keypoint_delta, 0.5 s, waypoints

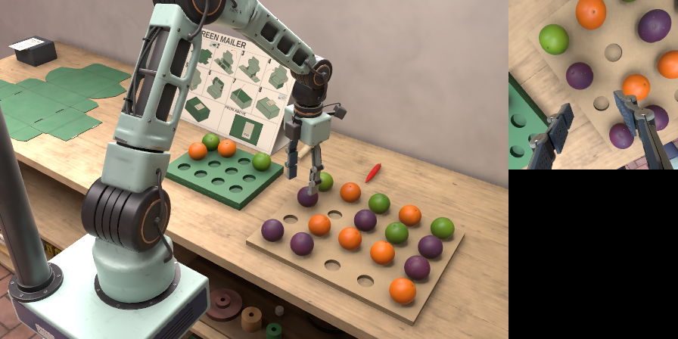R 119 724 1026, -1 100 1, 59 1 -81, 67. Base. Camera 842, 0 56 83, 100 0 0

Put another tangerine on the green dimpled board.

R540530425516501507486499489 B500500500
